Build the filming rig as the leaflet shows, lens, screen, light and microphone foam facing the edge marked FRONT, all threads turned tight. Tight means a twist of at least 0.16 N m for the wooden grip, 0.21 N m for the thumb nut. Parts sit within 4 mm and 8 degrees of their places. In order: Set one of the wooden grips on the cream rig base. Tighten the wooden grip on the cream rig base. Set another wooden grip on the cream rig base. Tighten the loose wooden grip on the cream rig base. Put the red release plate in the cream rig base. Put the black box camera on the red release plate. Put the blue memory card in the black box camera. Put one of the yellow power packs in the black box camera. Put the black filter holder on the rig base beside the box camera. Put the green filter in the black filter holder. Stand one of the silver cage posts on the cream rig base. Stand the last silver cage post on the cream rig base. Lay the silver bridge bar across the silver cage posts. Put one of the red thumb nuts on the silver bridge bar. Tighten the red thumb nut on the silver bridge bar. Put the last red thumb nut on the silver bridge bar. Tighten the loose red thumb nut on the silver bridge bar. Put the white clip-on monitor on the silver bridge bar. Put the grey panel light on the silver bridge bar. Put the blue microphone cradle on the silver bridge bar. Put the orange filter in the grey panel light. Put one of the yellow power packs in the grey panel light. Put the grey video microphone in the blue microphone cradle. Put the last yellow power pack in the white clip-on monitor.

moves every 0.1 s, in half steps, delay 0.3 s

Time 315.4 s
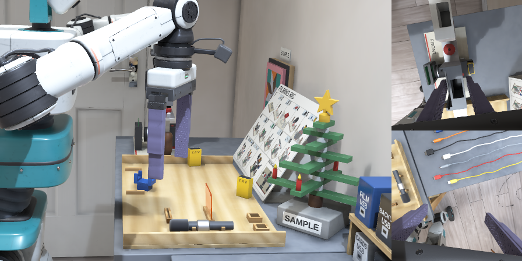C514 R493576482500600500473500404128e443537434 L480584719500600500599500513043e409535702

L496450450500506500500
L493474424498508501500
L493502404500512503500
L493526394500514500500
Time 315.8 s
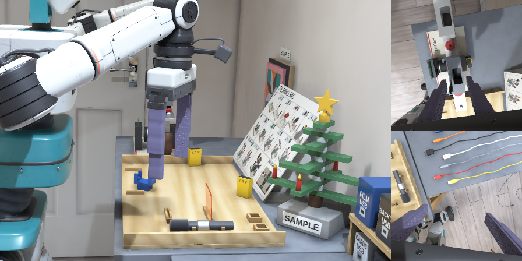C514 R493576482500600500473500404128e443537434 L480571714501600500599499511043e410531701

L491542392498512501500e490508503
L490550393498512501500e496502501
L493552394497514500500
L493554394497514500500
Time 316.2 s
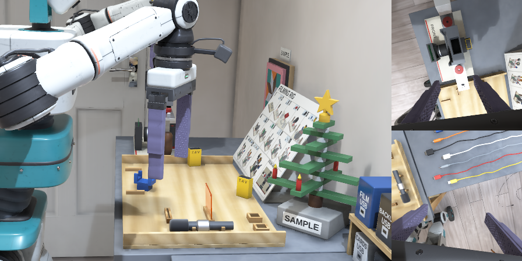C514 R493576482500600500473500404128e443537434 L478572692500600501600500502074e408532702

L493554394497512500500
L493554394497512500500
L491554395497512502500e543486489
L491554395497512502500e552482485
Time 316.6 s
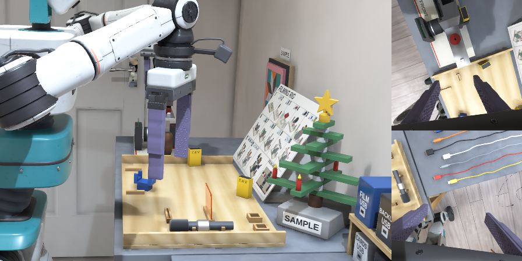C514 R493576482500600500473500404128e443537434 L476584669500600501600500492074e411532702

L493554394497514500500e561482477
L493556394497514500500
L493556394497512500500
L493554394497512500500
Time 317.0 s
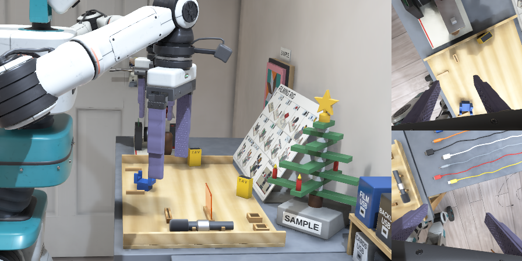C514 R493576482500600500473500404128e443537434 L474594649499600501599501484074e419530699

L492554399497512500500
L492554409497512500500e581502444
L495550433497508500500e561506454
L498542458497504500500
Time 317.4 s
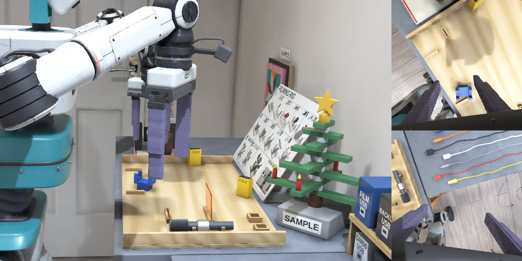C514 R493576482500600500473500404128e443537434 L472607624500600501596501473074e442527688

L499528480
L501514494499502498500
L500506500
L500504500
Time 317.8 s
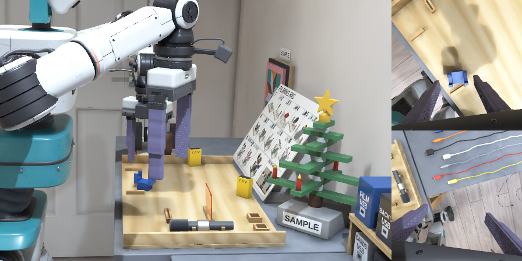C514 R493576482500600500473500404128e443537434 L471617611500600501595501468074e452529680

hold
hold
hold
L501514502
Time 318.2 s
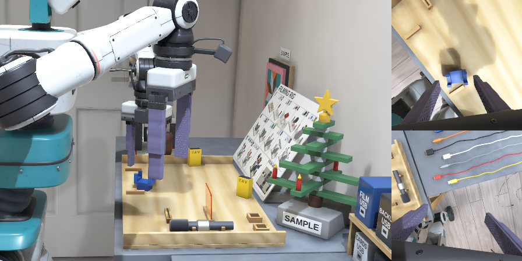C514 R493576482500600500473500404128e443537434 L471618611500600500595500468074e452529680

L501530502
L500538500498500501500
L500538500
L500532500
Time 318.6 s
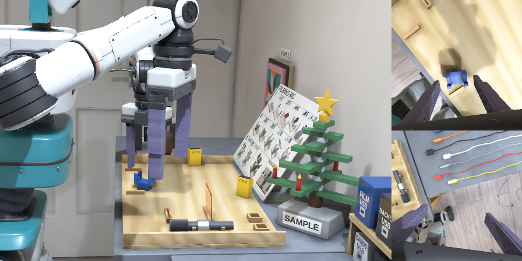C514 R493576482500600500473500404128e443537434 L471621611500600500595500468074e453531680

L500522500
hold
L500502500
L500500500
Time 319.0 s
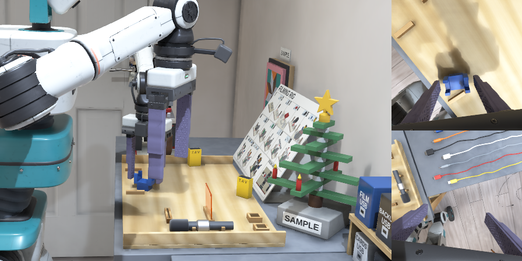C514 R493576482500600500473500404128e443537434 L471628611499600500595500468074e454535680

L500500500500500500463
hold
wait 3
L500502500
hold
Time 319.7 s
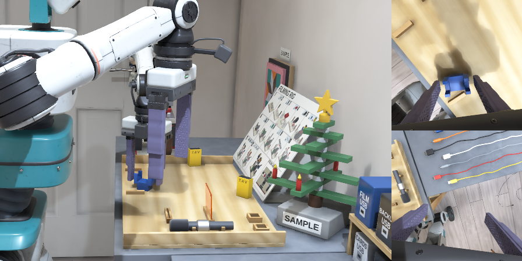C514 R493576482500600500473500404128e443537434 L471629611500600500595500468058e454535680

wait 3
L501478504
L501454512500498500500
L506436536500492500500e456466532
L510430564500488500500e434464545
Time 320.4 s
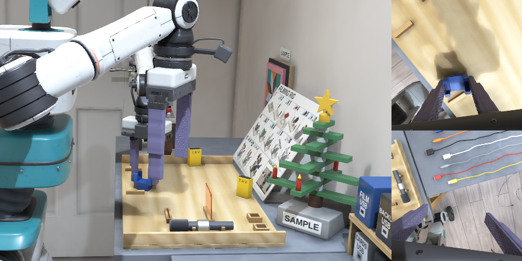C514 R493576482500600500473500404128e443537434 L471628612499600500595501468052e453535681

L512430583500486500500e418480554
L515434593503484500500e419490549
L516438597503482500500
L515440600501482502500
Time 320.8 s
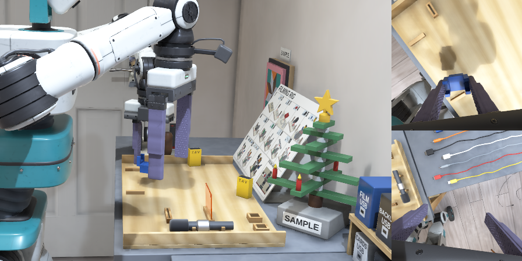C514 R493576482500600500473500404128e443537434 L473616619500600499596500473052e444529687

L515440600501482502500
L515440600503482500500
L517440602503482500500
L515440600503482500500
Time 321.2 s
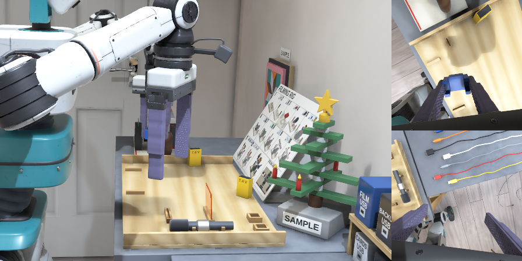C514 R493576482500600500473500404128e443537434 L476600643500600499599500487052e422530698

L515442600503482500500e472492504
L517448599503482500500e481492502
L517468589503484500500
L512492577503486500500
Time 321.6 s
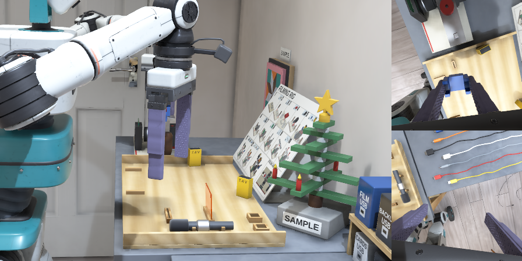C514 R493576482500600500473500404128e443537434 L479587665500600499600500500052e413531701

L508516552503490500500
L505530529
L504526512
L502514503
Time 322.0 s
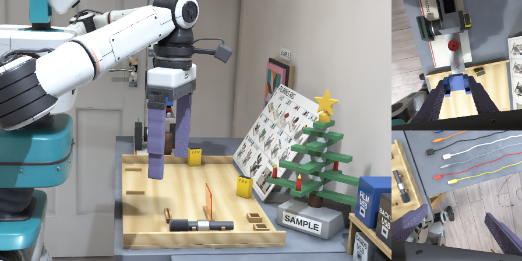C514 R493576482500600500473500404128e443537434 L482582683500600499599500512052e411532702

L500506500
L500504500
hold
hold
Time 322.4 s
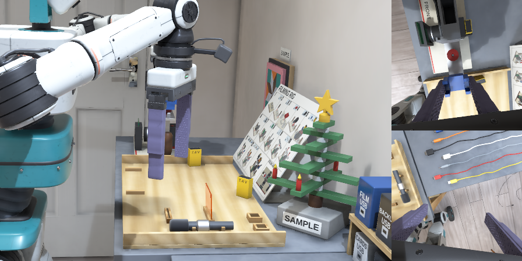C514 R493576482500600500473500404128e443537434 L483586685500600500599500512052e411533702

hold
L500502500
L500504500500498500500
L499506498
L499506498
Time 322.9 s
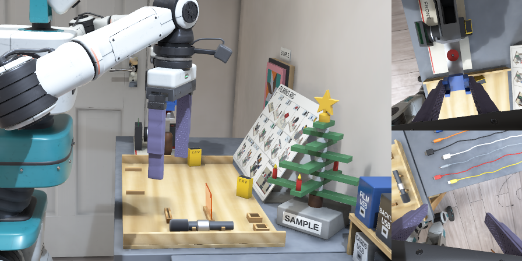C514 R493576482500600500473500404128e443537434 L483587685500600500599500512052e411533702

L500506500
L500508500
L500510500
L500512500
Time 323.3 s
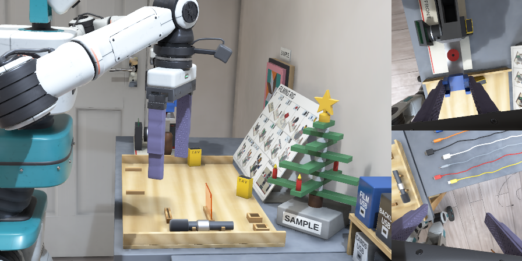C514 R493576482500600500473500404128e443537434 L483588685500600500599500513052e411534702

L500512500
L500510500
L500510500
L500510500
